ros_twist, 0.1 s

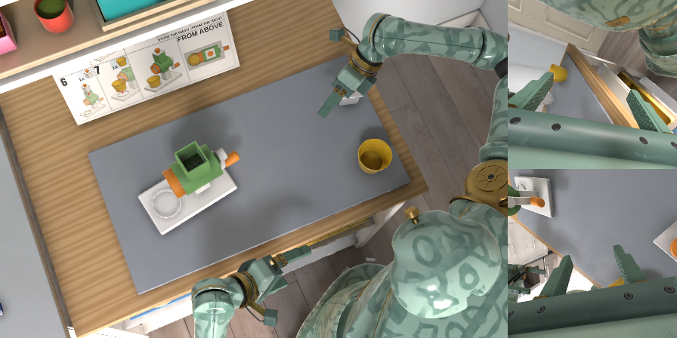R 451 -266 1002, 12 58 -81, 5 -82 -57, 62. L 306 70 978, -37 -76 -53, 2 57 -82, 110. Base. Camera 259 266 2292, 18 -23 -96, -79 -61 0

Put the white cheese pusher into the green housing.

right_twist: {linear: {x: -0.012, y: -0.076, z: 0.018}, angular: {x: -0.36, y: -0.50, z: 1.13}}
right_gripper: {position: 0.062}
left_twist: {linear: {x: 0.000, y: 0.000, z: 0.000}, angular: {x: 0.00, y: 0.00, z: 0.00}}
left_gripper: {position: 0.110}
cmd_vel: {linear: {x: 0.000, y: 0.000}, angular: {z: 0.00}}
